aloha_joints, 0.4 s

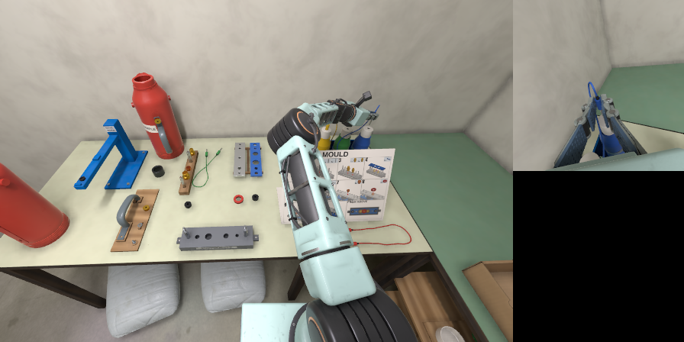R joints -13 76 -56 62 -28 19 96, 792 -361 284, 48 -81 -35, -86 -51 0, 13. Torso joints 426. Base. Head 0 47. Camera 0 135 782, 68 0 -73, 0 -100 0
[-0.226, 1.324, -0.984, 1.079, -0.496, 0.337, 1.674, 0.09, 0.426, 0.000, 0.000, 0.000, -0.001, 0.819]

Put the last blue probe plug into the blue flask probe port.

[-0.235, 1.355, -1.007, 1.086, -0.492, 0.323, 1.702, 0.00, 0.426, 0.000, 0.000, 0.000, -0.002, 0.819]
